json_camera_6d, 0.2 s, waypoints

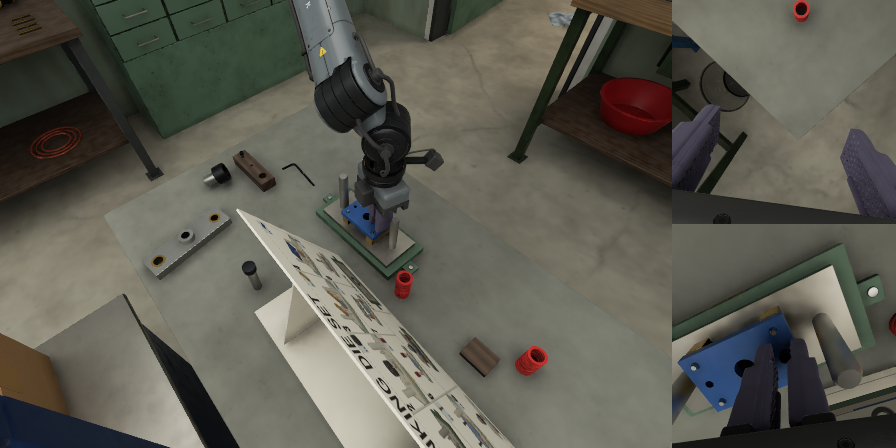R 83 -6 701, 5 61 79, 43 70 -57, 13. L 418 55 335, -9 66 74, 28 -70 66, 94. Base. Camera 627, -5 -61 -79
{"right": {"position": [0.083, -0.006, 0.701], "rotation": [0.902, -0.367, 0.229, 0.430, 0.703, -0.566], "gripper": 0.013}, "left": {"position": [0.418, 0.055, 0.335], "rotation": [-0.956, -0.266, 0.120, 0.277, -0.699, 0.659], "gripper": 0.094}, "base": [0.000, 0.000, 0.000]}

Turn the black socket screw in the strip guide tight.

{"right": {"position": [0.083, -0.008, 0.698], "rotation": [0.731, -0.561, 0.388, 0.681, 0.560, -0.472], "gripper": 0.013}, "left": {"position": [0.418, 0.055, 0.335], "rotation": [-0.956, -0.266, 0.120, 0.277, -0.699, 0.659], "gripper": 0.094}, "base": [0.000, 0.000, 0.000]}
